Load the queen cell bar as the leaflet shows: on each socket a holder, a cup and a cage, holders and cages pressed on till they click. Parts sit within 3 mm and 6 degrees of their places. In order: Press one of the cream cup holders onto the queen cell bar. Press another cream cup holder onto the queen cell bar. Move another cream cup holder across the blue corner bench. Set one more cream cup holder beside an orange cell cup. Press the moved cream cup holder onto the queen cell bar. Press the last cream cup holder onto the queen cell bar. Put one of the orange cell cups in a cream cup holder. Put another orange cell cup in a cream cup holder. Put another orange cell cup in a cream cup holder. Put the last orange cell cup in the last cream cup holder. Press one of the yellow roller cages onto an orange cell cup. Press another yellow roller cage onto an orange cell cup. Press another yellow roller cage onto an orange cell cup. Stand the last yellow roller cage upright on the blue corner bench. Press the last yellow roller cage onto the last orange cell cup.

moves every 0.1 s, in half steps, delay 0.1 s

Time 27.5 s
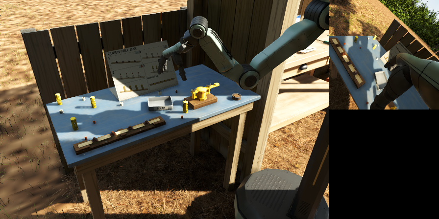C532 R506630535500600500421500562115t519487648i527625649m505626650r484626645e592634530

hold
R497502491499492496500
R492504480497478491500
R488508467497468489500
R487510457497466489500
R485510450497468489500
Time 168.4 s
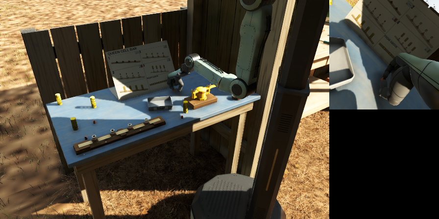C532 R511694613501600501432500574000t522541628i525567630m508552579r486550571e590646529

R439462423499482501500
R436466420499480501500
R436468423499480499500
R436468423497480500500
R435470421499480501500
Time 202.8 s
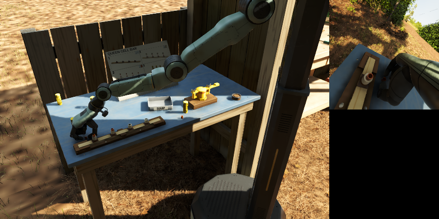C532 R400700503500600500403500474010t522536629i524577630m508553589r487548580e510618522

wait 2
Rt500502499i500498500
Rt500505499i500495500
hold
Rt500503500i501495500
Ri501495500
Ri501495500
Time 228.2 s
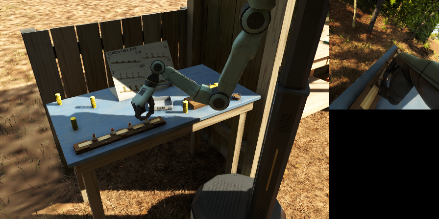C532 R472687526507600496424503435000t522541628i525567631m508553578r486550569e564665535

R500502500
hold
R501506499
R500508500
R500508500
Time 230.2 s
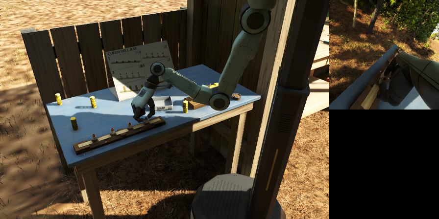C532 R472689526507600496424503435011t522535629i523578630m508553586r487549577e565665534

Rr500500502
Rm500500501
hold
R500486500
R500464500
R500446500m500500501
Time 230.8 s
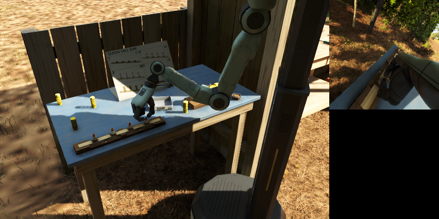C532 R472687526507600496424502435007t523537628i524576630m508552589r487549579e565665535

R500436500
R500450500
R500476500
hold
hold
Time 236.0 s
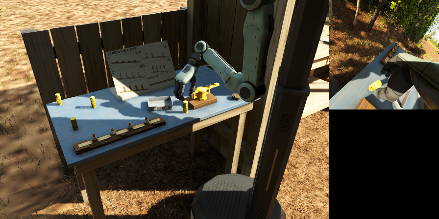C532 R525674560500600500421500439047t519522649i531589650m508588650r487548580e598646520

R500502500t500501500i500498500m500499500r500499500
R500514500t500503500i500496500m500496500r500500501
R500526500t500502500i500499500m500499500
R500538500t501508499i500498499m500497499r500501498
R500542500t500502500i500499500m500499500r500501500
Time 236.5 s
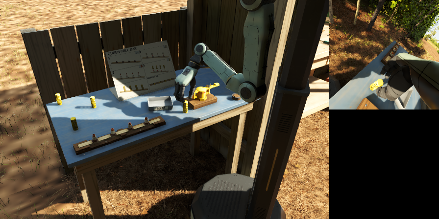C532 R525678560500600500421500439040t519526649i531585650m508585650r487548580e598645520

R500538500t500502500
R500528500t500506499i500496500m500497500r500500498
R500514500t500499500i500499500m500499500r500499500
Rt500499500
R500500500r500500502
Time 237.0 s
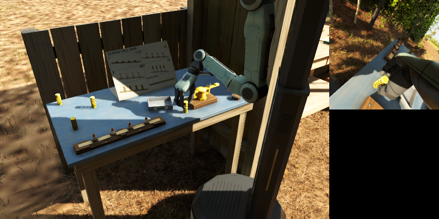C532 R525686560500600500421500439033t520530648i531583650m508583649r487548579e600645518

Rt500500501i500499500m500499500
Rt500504500i500496500m500496500
hold
Rt500505500i500496500m500496500
Rt500504500i500496500m500496500
Ri500496500m500496500
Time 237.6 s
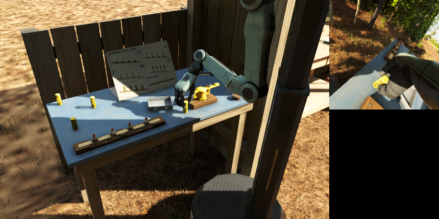C532 R525686560500600500421500439027t520533648i531579650m508579649r487549580e600645518

Rt500504500i500496500m500496500
Ri500496500m500496500
Rt500499500i500496500m500501500
Rt500503499i500499500m500499500r500500499
Rt500510498i499498499m500497499r500500497
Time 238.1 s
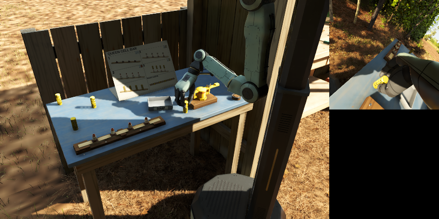C532 R525686560500600500421500439020t520535649i531574650m508575650r487549580e600645518

Rt501513497i499497499m500495499r500500496
Rt501509498i499497499m500496499
Rt501509498i499495499m500495498r500500497
Ri499495498r500500497
Rt501509497r500500497
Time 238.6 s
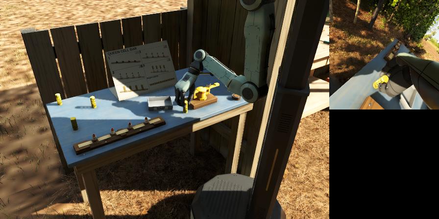C532 R525686560500600500421500439018t520538649i530575650m508575650r487549575e600645518

Rt501510497r500501497
R499496499r500501497
R486480491500502500500
R468464481r500501497
R447458468500506500500
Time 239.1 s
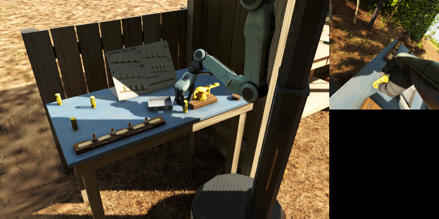C532 R524684559500600500421500439018t520538648i530574649m508575650r487550571e600645518

R430456456500508500500m500495498r500501497
R423458452500508500500t501511497i499495499r500501498
R420460449499510501500t501513496i499494498m500494497
R420464449499510501500m499493497
R419466451499510501500
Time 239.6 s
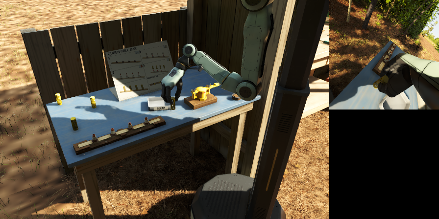C532 R505673548501600501416501445017t520538648i530574650m508575650r486551567e595646526

R419468451497510503500
R417470449499510504500
R417474449500510503500
R416476448499510501500
R416480448499510501500
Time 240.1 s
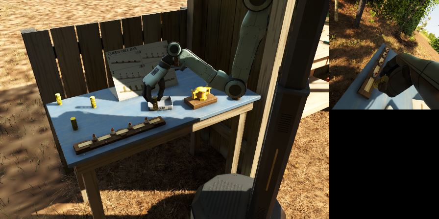C532 R482664534500600501412501453017t520538648i530574649m507575649r486551567e580646532

R415482449499510501500
R415486449500510503500
R415490449500510503500
R415494446499510501500
R413496448499510501500
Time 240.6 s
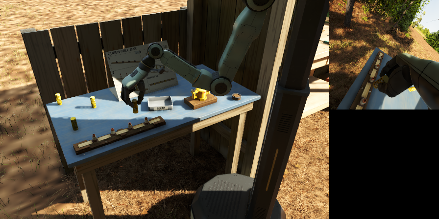C532 R459660519501600501408501462017t520538648i530574649m507575649r486551567e561642531

R413500448500510503500
R413504448500510503500
R415506446500508503500
R413508448500508503500
R415510449500510503500
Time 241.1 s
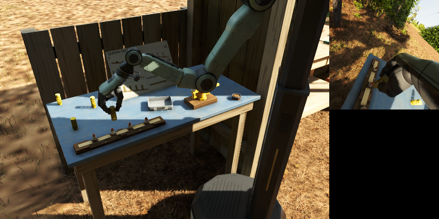C532 R435660504501600500405501470017t520538648i530574649m507575649r486551567e541633525

R419512451500510503500
R436514462500510503500
R457512475500508503500
R478510488
R490508496500502503500
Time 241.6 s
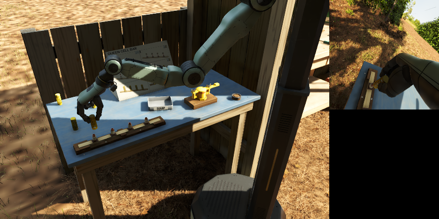C532 R415663492501600500402501479017t520538648i530574649m507575649r486551567e526622518

hold
R499502501
hold
hold
hold
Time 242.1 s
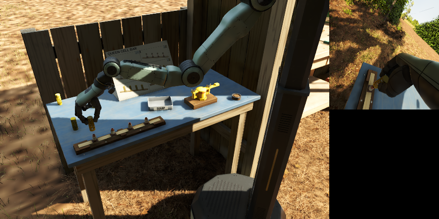C532 R414664492500600500402500479017t520538648i530574649m507575649r486551567e526622518

R503518500500502503500
R504536501501502507500
R504538501
R501526499
R500514500
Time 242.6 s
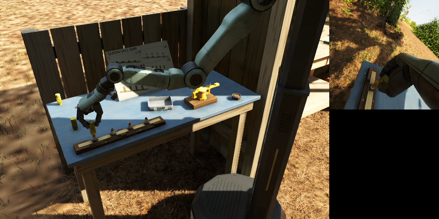C532 R415671492497600501402497480017t520538648i530574649m507575649r486551567e529625518

hold
hold
hold
R501502499
R501506499
R500512500
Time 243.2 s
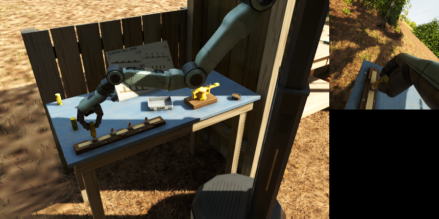C532 R415672492497600501402497480017t520538648i530574649m507575649r486551567e529625518

R500514500
R500516500
R500516500
R501510501
hold
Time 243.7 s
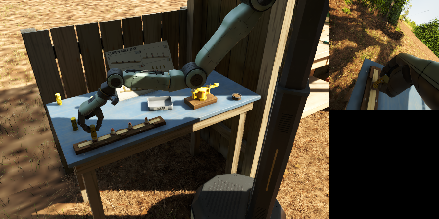C532 R415676492497600501402497480017t520538648i530574649m507575649r486551567e529625518

hold
Rt500512496
R500500500t500516496i499492498m500491497
R499508499t502526491i498487496m500487494r500500501
R500516500t503529489i498486495m500485493
R500518500t503530489i498485495m500484493
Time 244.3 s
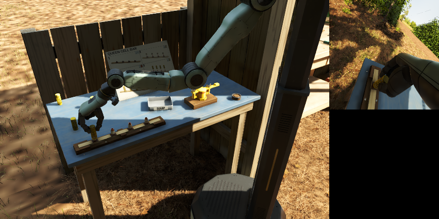C532 R415677492497600501402497480016t519539648i530574649m508574649r486551567e530625518

R500518500m499484493r500500499
R500514500
R503518500t503530488
R501522501
R501524501
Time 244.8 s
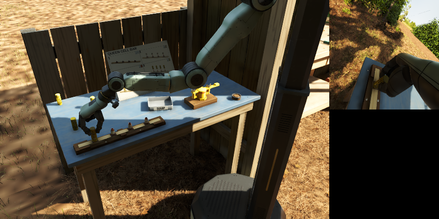C532 R414679492496600501402496480015t519539648i531572649m507574649r486551567e530625518

hold
hold
R501512501t503523492i498489496m500488495
R501502501t501508498i499496499m500496499
R501502501t500499500i500501500m499500500
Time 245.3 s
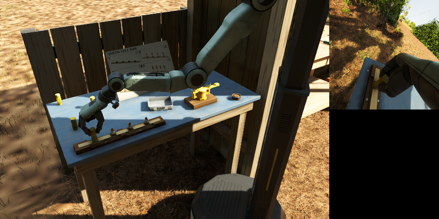C532 R415680492496600501402496480015t519539648i531573649m507574649r486551567e530625518

Rm500501500
Ri500501500
Rt500500499i500501500m500501500
Rt500497500i500502500m500502500
Rt500492500i500507500m500507500r500499504
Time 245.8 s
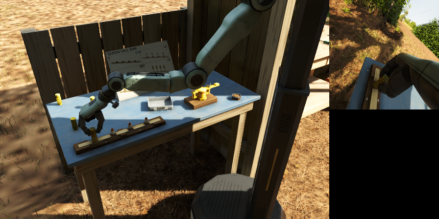C532 R415680492497600501402497480020t519537648i531575650m507576650r486551567e530625518

Rt501491501i499509500m501509500r500497507
R500498500t501494500m501506500r500498509
R500496500t501499500i500502500m501501500r500499507
R497476503t500497500i500503500m500502500r500500505
R490454507t500495500i500504500m500504500r500500503
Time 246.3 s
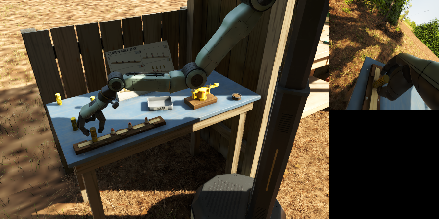C532 R415679492497600501402497480036t520529648i531584650m508584650r486549577e530625518

R476440521500504500500
R461436538500510500500r500500501
R451436547499512499500
R447442551500512497500
R444444551500514497500
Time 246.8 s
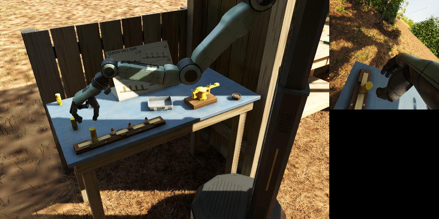C532 R405663501497600501401497487045t519524648i530588650m508588650r486549579e519616520

R444444551501514499500
R445442550500512500500
R447442551500514500500
R445444553500514500500
R447446551500512500500
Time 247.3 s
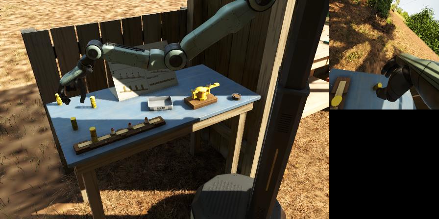C532 R390647515499600501400499500045t519524648i530588650m508588650r486549579e505599525

R457454542500512500500
R468466531500512500500
R483480517
hold
hold
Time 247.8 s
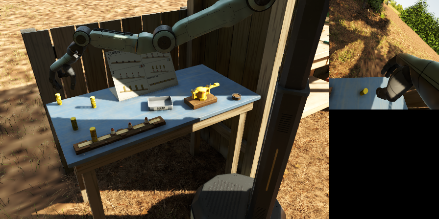C532 R381638524500600500400500509045t519524648i530588650m508588650r486549579e498586527

hold
R499502499
R500512500e499510499
R500524500e500526500
R500538500e500538500
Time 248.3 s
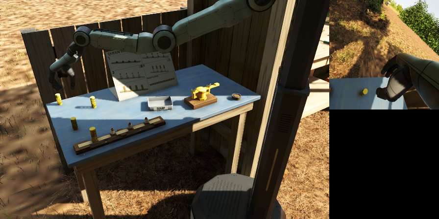C532 R381639524500600500400500509045t519524648i530588650m508588650r486549579e498587527

R500546500e500542500
R500548500e500540500
R500544500e500538500
R500538500e500538500
R501538499e500540500
